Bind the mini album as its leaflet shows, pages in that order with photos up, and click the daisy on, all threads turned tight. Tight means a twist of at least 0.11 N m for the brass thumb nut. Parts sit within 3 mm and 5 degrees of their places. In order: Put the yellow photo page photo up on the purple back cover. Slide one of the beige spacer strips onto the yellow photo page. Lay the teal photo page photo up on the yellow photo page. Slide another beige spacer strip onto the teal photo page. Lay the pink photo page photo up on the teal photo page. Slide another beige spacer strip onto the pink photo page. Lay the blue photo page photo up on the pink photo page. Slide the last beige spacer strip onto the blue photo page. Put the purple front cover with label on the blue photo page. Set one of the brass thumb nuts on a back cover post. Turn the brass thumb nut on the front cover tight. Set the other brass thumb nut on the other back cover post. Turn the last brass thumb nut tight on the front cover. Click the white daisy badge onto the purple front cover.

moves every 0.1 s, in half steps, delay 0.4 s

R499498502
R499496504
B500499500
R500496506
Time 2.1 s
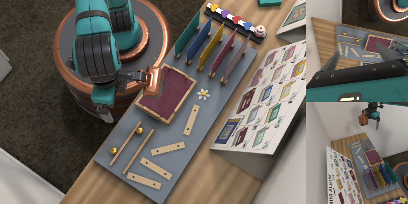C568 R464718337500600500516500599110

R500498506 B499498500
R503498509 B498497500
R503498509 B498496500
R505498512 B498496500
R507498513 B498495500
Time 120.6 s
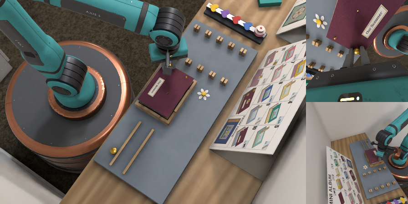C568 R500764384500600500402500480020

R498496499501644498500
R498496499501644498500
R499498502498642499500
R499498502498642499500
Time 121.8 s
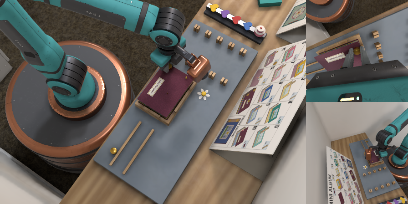C568 R500764384500600500575500567020

R497498501500644500500
R498498499500644500500
R498496499500638500500
R500496500500614500500
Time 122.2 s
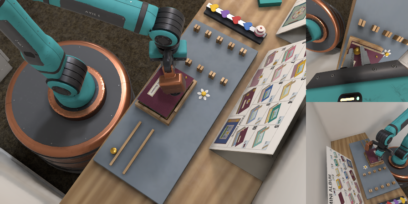C568 R500764384500600500600500500020

R500496500500586500510
R498496499500550500508
hold
R497498501
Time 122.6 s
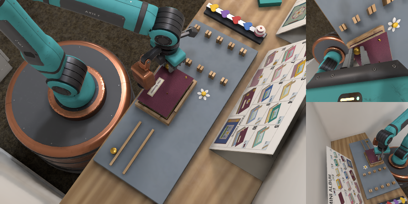C568 R500764384500600500559500419020

R499500502500494500500
R499500502500456500500
R498498499500412500500
R498498499500380500500
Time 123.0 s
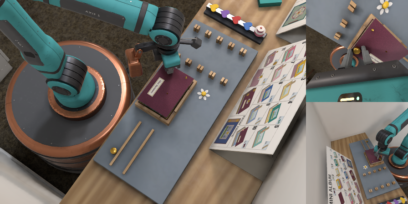C568 R500763384500600500524500403028

R498498499500368500500
R497498501498364499500
R497498501498364499500
R497498501498362499500
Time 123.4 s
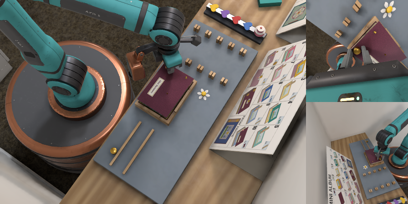C568 R500764384500600500543500410028

R498498499500364500500
R498498499500364500500
R498498499500364500500
R497498501500362500500
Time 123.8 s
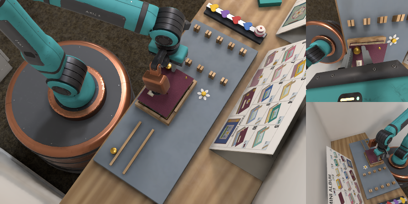C568 R500764384500600500590500457028

R497498501500362500500
R497498501501364498500
R498498499501364498500
R498498499500364500500
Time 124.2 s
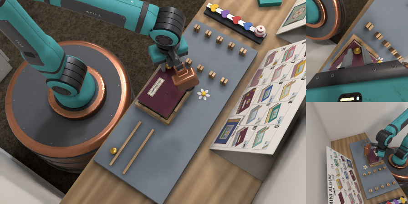C568 R500764384499600500590501544028

R500498500500364500500
R500498500500364500500
R498498499502364501500
R498498499500364500500
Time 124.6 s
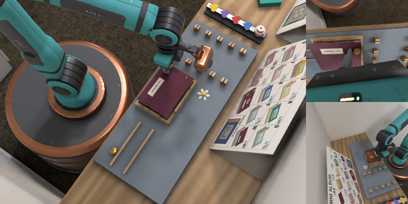C568 R500764384500600500540501591028

R497498501500362500500
R497498501500362500500
R497498501499364502500
R498498499499364502500
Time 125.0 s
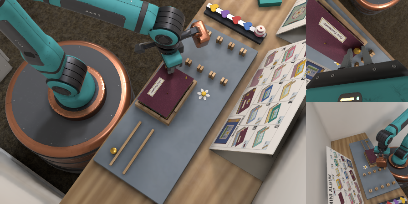C568 R500764384500600499463501593028

R500498500499364502500
R500498500500364500500
R500498500500364500500
R498498499500364500500
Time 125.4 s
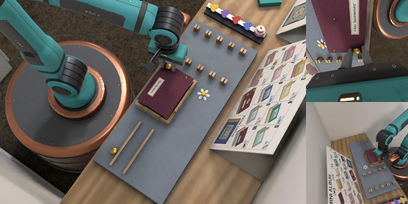C568 R500764384500600500404500529028

R497498501499370502500
R497498501499408502500
R497498501499450502500
hold
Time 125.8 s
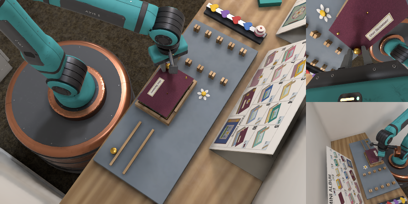C568 R500764384500600500412500452028

hold
hold
hold
R500498500500500500472
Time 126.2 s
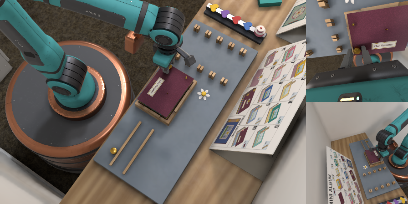C568 R500764384500600500455500411028

hold
hold
hold
R498498499501526498500
R498498499501570498500
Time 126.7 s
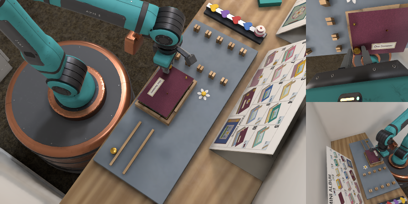C568 R500764384499600500456500410021

R498498499501610498500
R498498499500634500500
R498498499500640500500
R498498499501644498500
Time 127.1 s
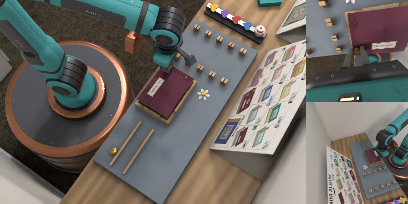C568 R500764384500600500450500413020

R498498499501644498500
R498498499500644500500
R498498499500644500500
R498498499498644499500
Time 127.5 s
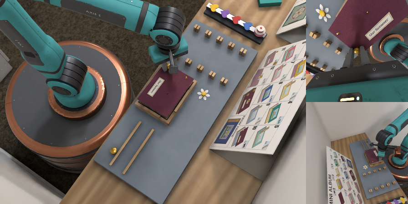C568 R500764384499600500404499471020

R498498499498642499500
R498498499498642499500
R498498499499642497500
R498498499499644497500
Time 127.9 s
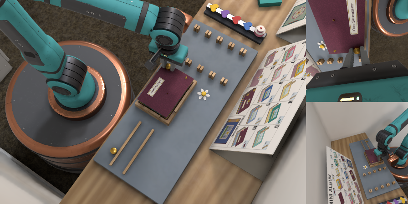C568 R501764384499600500410499543020

R498498499498644499500
R498498499500642500500
R497498501500642500500
R497498501498642499500
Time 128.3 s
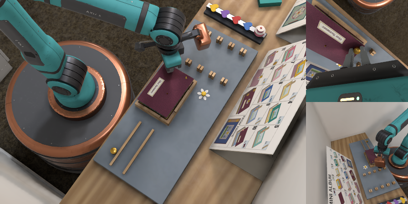C568 R501764384500600500481500598020

R497498501500644500500
R498498499500644500500
R498498499500644500500
R498498499500642500500
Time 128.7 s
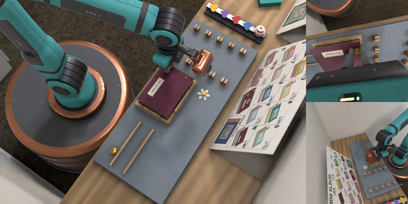C568 R501764384500600500551500586020

R497498501500642500500
R497500501500642500500
R497500501500644500500
R500500500500644500500
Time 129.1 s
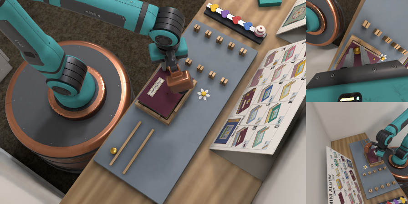C568 R500764384500600500600500509020

R500500500500628500500
R500500500500602500500
R500500500500566500510
R498500499500536500508
